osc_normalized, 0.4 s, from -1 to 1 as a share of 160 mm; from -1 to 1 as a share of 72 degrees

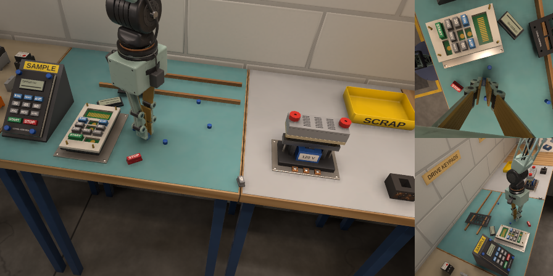R 614 -232 37, 0 0 -100, 92 -39 0, 12. Camera -35 -448 669, 71 5 -70, 13 -99 6

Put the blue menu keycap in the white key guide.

[0.000, 0.083, 0.249, -0.001, 0.001, -0.306, 0.90]
